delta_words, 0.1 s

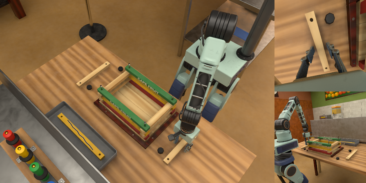R 205 1129 490, 0 100 0, -72 0 70, 52. Base. Camera 1154, -1 81 58, 100 1 0

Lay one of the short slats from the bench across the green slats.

R right 0 close 40 B500500500
